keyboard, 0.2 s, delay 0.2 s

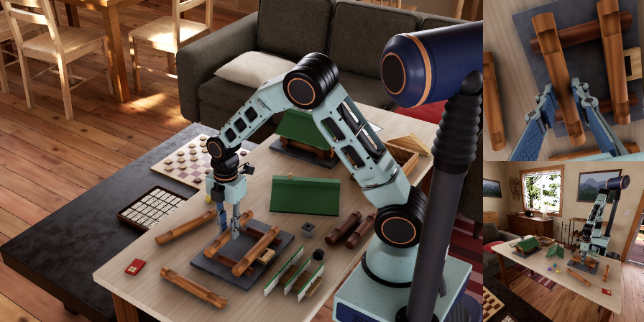R -62 1030 1224, 1 100 0, 83 -1 -56, 26. Base. Camera 1093, -1 55 84, 100 3 0

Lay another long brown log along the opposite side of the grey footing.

> f8 x9
